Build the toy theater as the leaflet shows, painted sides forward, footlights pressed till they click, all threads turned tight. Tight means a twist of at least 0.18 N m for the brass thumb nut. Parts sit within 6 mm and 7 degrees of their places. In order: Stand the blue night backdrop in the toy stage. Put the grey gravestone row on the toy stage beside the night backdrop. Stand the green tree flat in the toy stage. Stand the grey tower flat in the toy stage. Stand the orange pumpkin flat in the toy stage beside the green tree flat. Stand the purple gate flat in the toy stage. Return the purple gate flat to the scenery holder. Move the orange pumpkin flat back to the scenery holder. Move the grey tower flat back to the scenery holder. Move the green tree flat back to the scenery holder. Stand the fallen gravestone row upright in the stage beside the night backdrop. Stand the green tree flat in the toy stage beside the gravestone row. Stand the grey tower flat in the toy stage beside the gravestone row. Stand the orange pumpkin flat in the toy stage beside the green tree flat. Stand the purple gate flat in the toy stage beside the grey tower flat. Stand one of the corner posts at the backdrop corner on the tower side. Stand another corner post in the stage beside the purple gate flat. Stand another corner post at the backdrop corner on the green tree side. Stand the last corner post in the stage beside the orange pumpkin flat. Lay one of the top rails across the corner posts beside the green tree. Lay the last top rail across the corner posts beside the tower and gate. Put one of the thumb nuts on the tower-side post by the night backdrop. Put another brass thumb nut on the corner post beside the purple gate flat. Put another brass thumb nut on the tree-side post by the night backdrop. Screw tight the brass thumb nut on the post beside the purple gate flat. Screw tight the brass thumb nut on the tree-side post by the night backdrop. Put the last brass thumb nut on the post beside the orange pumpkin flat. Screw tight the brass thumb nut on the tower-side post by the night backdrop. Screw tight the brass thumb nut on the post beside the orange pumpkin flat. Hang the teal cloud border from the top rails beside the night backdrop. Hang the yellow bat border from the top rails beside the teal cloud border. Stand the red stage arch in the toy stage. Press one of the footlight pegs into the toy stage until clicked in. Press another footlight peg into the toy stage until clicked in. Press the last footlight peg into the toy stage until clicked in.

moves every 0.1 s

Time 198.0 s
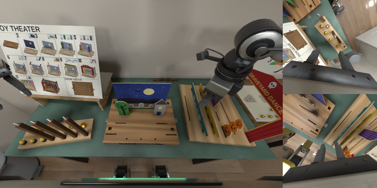C552 R558579302500600500573500569030e619518269 L405564292500600500430500429060e369528233 E500552

R554506485500533500500
R553509485499533499500
R552511485499533499500
R551515486500532499500
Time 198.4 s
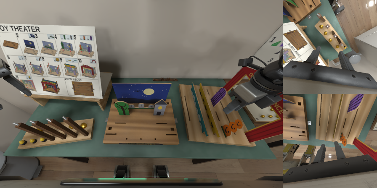C552 R581583295500600500597501525030e628526244 L405563292500600500430500429060e369528233 E500552

R549519487500530499500
R541521489500524499500
R527520492500516500500
R514516496500509500500
